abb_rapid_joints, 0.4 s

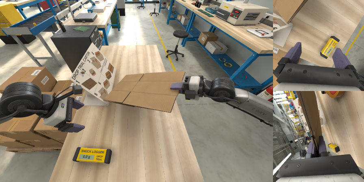R joints 65 74 -61 122 -87 33 84, 511 -259 267, 59 68 -43, -28 -32 -90, 8. L joints 102 55 -93 118 -72 69 -20, 461 174 250, 6 -42 -91, -99 -14 0, 94. Torso joints 280. Base. Head -12 50. Camera 235 -16 625, 63 -13 -77, -21 -98 0
T_ROB_R: MoveAbsJ [65.0,74.3,-60.5,122.2,-87.5,33.3,84.3], vmax, fine, tool0;
T_ROB_R: g_MoveTo 7.9;
T_ROB_L: MoveAbsJ [102.2,54.8,-93.4,118.0,-72.4,68.8,-20.4], vmax, fine, tool0;
T_ROB_L: g_MoveTo 93.6;
Set_torso [279.9];
Set_base [0.0,0.0,0.0];
Set_head [-12.0,50.0];

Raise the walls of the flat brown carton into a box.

T_ROB_R: MoveAbsJ [55.0,75.7,-55.4,115.1,-55.3,35.2,44.0], vmax, fine, tool0;
T_ROB_R: g_MoveTo 0.9;
Set_head [-12.1,50.0];
